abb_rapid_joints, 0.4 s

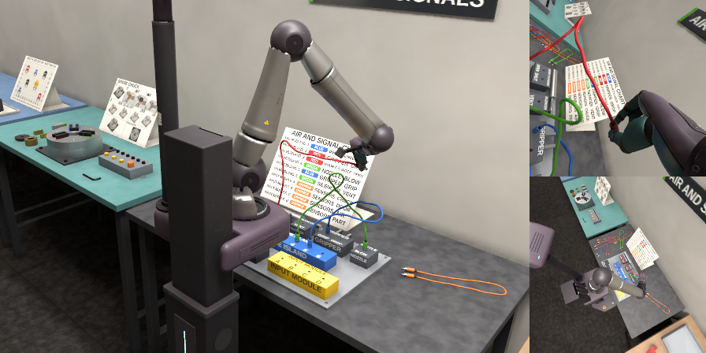R joints 30 19 -9 117 75 66 -148, 475 -95 1127, 42 13 -90, 49 80 35, 2, tips 16 35 123, 16 58 125, 7 45 63, -10 42 56, -22 42 51. Torso joints 781. Base. Camera -823 -861 1726, 68 61 -40, 67 -74 2
MoveAbsJ [30.4,18.6,-9.3,116.9,74.6,65.6,-148.0], vmax, fine, tool0;
g_MoveTo 1.9;
Set_thumb [15.7,34.8,123.4];
Set_index [15.8,58.3,124.7];
Set_middle [6.7,45.1,62.6];
Set_ring [-10.4,42.5,56.0];
Set_little [-21.9,42.0,50.8];
Set_torso [780.8];
Set_base [0.0,0.0,0.0];

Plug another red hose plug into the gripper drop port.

MoveAbsJ [30.2,19.0,-9.2,116.6,74.7,65.5,-147.9], vmax, fine, tool0;
g_MoveTo 0.4;
Set_thumb [18.1,58.0,113.7];
Set_index [20.7,34.9,114.3];
Set_middle [6.6,44.9,63.2];
Set_ring [-10.1,42.1,56.4];
Set_little [-21.2,41.1,51.3];
Set_base [0.3,-0.1,0.0];
